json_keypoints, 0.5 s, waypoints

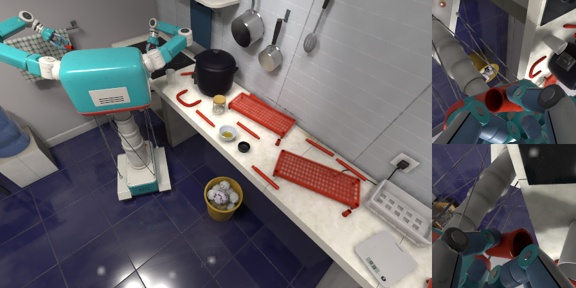R 401 -255 168, -49 34 -80, -58 -82 1, 19, tips 0 -13 123, -17 0 79, 0 19 128, -33 0 123. L 383 263 289, -19 -69 -70, 90 -41 16, 17, tips 0 12 123, -17 0 79, 0 -18 127, -33 0 123. Base. Camera -1179 -258 1021, 59 -22 -78, -27 -96 6
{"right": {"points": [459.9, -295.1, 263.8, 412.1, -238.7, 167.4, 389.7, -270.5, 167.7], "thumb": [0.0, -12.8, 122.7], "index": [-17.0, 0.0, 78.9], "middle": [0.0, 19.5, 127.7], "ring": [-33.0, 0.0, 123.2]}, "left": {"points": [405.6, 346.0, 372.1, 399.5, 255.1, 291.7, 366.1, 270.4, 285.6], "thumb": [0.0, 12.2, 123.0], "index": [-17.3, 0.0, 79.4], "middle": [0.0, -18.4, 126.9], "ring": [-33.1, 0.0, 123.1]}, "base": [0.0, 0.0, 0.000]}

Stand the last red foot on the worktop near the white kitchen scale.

{"right": {"points": [455.5, -294.0, 266.5, 403.8, -243.9, 169.7, 390.0, -263.5, 169.9], "thumb": [0.0, -10.2, 121.6], "index": [-17.4, 0.0, 79.3], "middle": [0.0, 15.0, 126.1], "ring": [-32.7, 0.0, 123.1]}, "left": {"points": [399.6, 347.6, 374.3, 387.6, 259.6, 292.7, 367.2, 268.9, 288.8], "thumb": [0.0, 9.6, 121.5], "middle": [0.0, -13.4, 125.3]}, "base": [-89.7, -8.1, 0.073]}
